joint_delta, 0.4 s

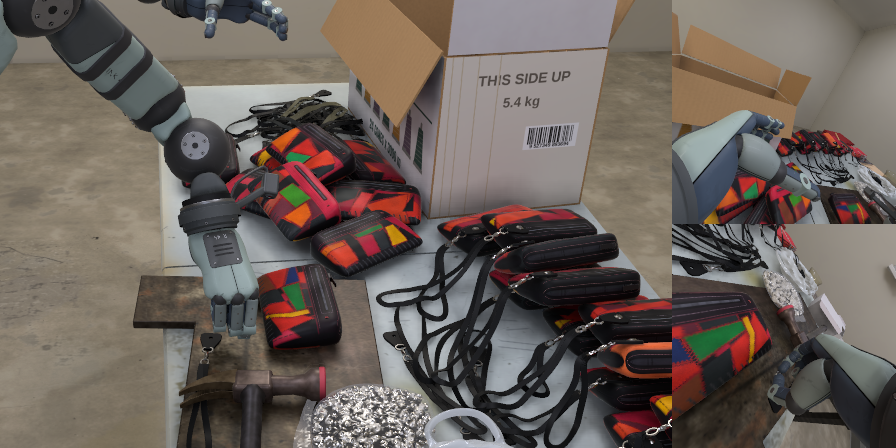R joints 131 -13 34 98 64 -30 74, 480 -136 28, -1 0 -100, 23 -97 0, 0, tips 14 28 91, 16 44 91, 5 36 58, -8 34 52. L joints 128 85 57 111 10 -18 -10, 525 255 241, 18 -95 -24, -98 -16 -8, 81, tips 13 10 103, 18 -89 104, 3 -89 105, -11 -90 102. Torso joints 550. Camera 416 -989 653, 17 85 -49, 98 -17 4

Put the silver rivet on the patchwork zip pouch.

R538493501473512454455501t500503499i500499499m500500499r500500499
